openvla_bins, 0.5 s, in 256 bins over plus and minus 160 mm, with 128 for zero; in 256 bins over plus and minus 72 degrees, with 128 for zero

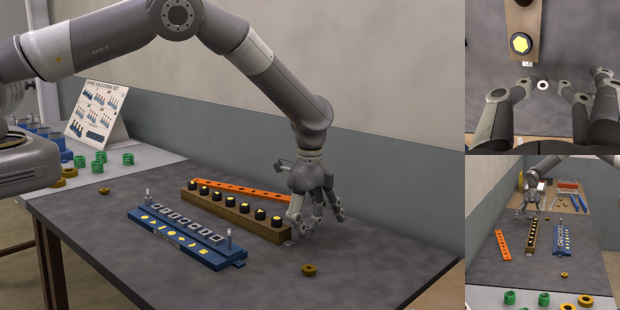R 185 178 1097, 1 96 28, 71 -21 67, 17, tips 0 -20 176, 30 97 175, 0 19 178, -30 106 171. Camera 1382, 0 -96 -29

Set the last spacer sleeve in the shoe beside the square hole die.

54 106 90 129 128 128 3 128 128 128 128 127 129 128 128 128 128 121 131
